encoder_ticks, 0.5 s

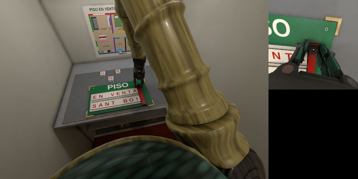R joints 136 -9 -17 117 42 -27 159, 644 -315 53, 0 -1 -100, -41 -91 0, 39. Torso joints 633. Head -25 48. Camera 122 -34 650, 61 -28 -74, -42 -91 0
3595,1951,1851,3382,2523,1740,3852,39,633,1764,2595

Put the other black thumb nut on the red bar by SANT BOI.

3607,1944,1845,3383,2518,1726,3854,40,633,1764,2594
